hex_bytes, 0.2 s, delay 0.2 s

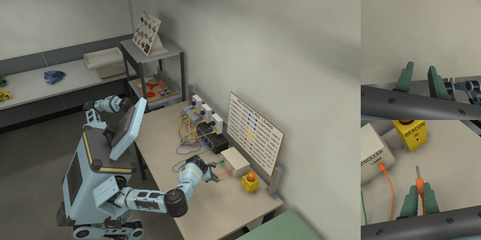R 163 1202 917, 64 77 2, 4 -1 -100, 13. L -362 1165 1425, 34 94 6, 19 -1 -98, 29. Base. Camera 1310, -3 63 78, 100 4 0

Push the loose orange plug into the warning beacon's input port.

8D591196C9107FF6B5FFF800800800800800800BD1800800800
